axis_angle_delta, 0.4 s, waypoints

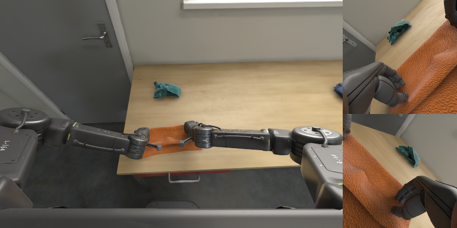R 457 -80 815, 5 1 -100, 98 21 5, 14, tips 12 26 105, 18 53 105, 3 53 105, -11 54 103, -23 55 92. L 423 117 815, 4 0 -100, -100 -8 -4, 14, tips 13 -26 104, 18 -53 105, 3 -53 105, -11 -53 102, -23 -55 92. Base. Head 0 54. Camera 125 0 1449, 58 0 -81, 0 -100 0

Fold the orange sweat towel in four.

right position: -0.6 -0.1 -0.1; rotation: 0.02 1.00 0.01 0.5; gripper: 5.8; thumb: 0.1 -2.9 -0.2; index: 0.0 1.8 0.0; middle: 0.0 1.7 0.0; ring: 0.0 1.5 0.0; little: 0.0 1.6 0.0
left position: -0.5 -0.1 -0.2; rotation: 0.19 -0.87 0.46 0.1; gripper: 5.9; thumb: 0.2 2.9 -0.1; index: 0.0 -1.7 0.0; middle: 0.0 -1.7 0.0; ring: 0.0 -1.8 0.0; little: 0.0 -1.6 0.0
base: 0.0 0.0 0.0
